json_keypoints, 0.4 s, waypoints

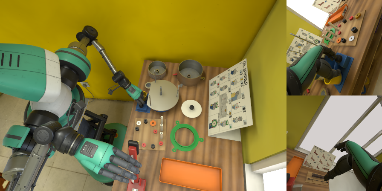R 451 -219 571, 49 -9 -87, 85 -15 50, 96, tips 15 -12 123, 21 106 124, 4 106 125, -13 107 122, -28 104 102. L 343 243 67, 23 9 -97, -81 57 -14, 40, tips 15 -19 124, 24 -74 125, 7 -74 126, -10 -40 63, -22 -40 56. Base. Camera 576 -291 1129, -17 47 -86, 97 21 -8
{"right": {"points": [392.4, -207.9, 674.8, 401.9, -210.0, 541.9, 500.9, -227.3, 599.9], "thumb": [15.0, -12.0, 123.1], "index": [21.1, 105.7, 124.2], "middle": [4.0, 106.3, 125.3], "ring": [-12.5, 106.7, 121.6], "little": [-28.2, 104.4, 102.2]}, "left": {"points": [314.4, 232.0, 182.7, 318.4, 259.8, 62.3, 366.8, 225.8, 70.8], "thumb": [14.5, -19.1, 124.4], "index": [23.8, -73.6, 125.0], "middle": [6.6, -74.1, 125.6], "ring": [-9.8, -40.4, 63.2], "little": [-21.8, -39.9, 55.6]}, "base": [0.0, 0.0, 0.000]}

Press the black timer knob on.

{"right": {"points": [393.1, -207.9, 674.9, 402.7, -210.1, 542.0, 501.6, -227.3, 600.0]}, "left": {"points": [314.9, 232.8, 165.8, 318.1, 261.3, 45.5, 367.0, 227.1, 53.7], "thumb": [14.5, -18.4, 124.4], "index": [23.8, -73.9, 125.1], "middle": [6.6, -74.2, 125.5], "ring": [-9.8, -40.3, 66.1], "little": [-21.7, -40.1, 59.0]}}
